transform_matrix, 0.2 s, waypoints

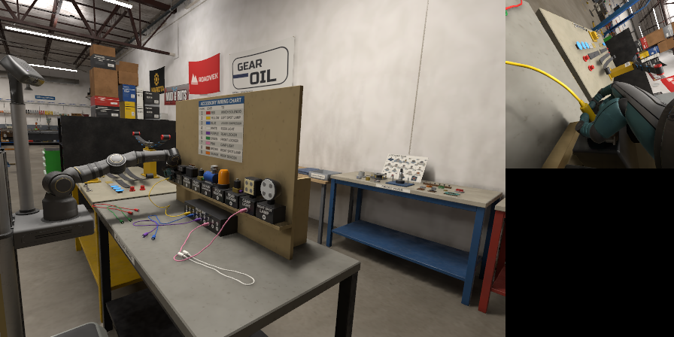R 641 149 1038, 22 11 -97, -7 99 9, 5, tips 18 26 90, 16 50 91, 5 37 53. Base. Camera -30 -1472 1383, 64 76 -15, 77 -64 4
matrix: -0.973 -0.070 0.221 0.641 -0.047 0.993 0.106 0.149 -0.227 0.093 -0.969 1.038; gripper: 0.005; thumb: 0.018 0.026 0.090; index: 0.016 0.050 0.091; middle: 0.005 0.037 0.053
base: 0.000 0.000 0.000

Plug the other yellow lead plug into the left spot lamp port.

matrix: -0.973 -0.068 0.220 0.642 -0.046 0.993 0.105 0.148 -0.226 0.092 -0.970 1.037; gripper: 0.008; thumb: 0.018 0.023 0.091; index: 0.016 0.052 0.091; middle: 0.006 0.037 0.053
